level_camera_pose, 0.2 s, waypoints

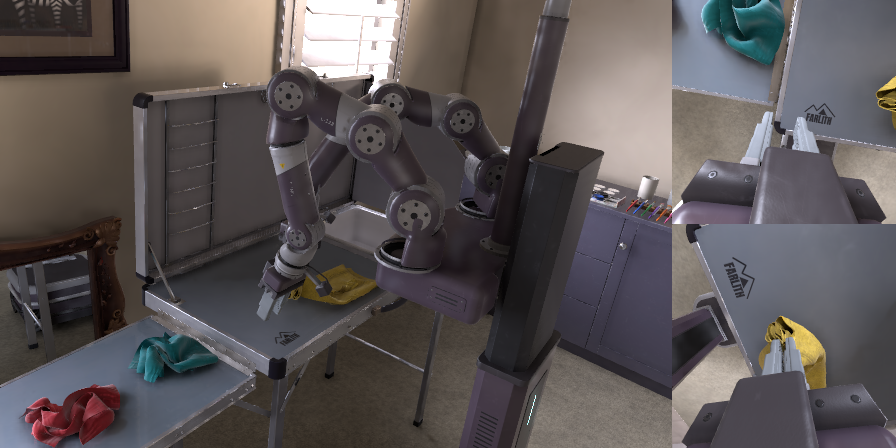R -26 671 1320, -2 100 -3, -79 0 62, 6. L -72 674 1130, -27 94 19, 58 1 82, 30. Base. Camera 1580, 4 37 93, 99 -11 0
R493668580498600497421500562006 L482668533473594519558501582030 B500500500

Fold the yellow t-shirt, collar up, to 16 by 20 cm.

R501659590495600492421501562007 L483668534472594519557500582030 B500501500
